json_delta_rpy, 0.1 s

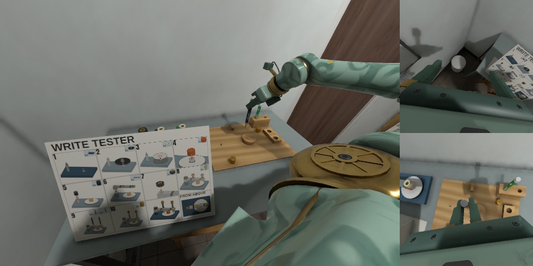R 349 -567 218, 58 -10 -81, -17 -99 1, 13. L 320 391 409, 68 -9 -73, -8 -100 5, 110. Base. Head -43 41. Camera 122 -57 500, 56 -52 -65, -68 -73 0

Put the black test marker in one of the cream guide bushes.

{"right": {"position": {"x": 5.9, "y": 23.0, "z": 1.9}, "rotation": {"roll": -0.3, "pitch": -0.2, "yaw": 2.1}, "grip": 0.09}}
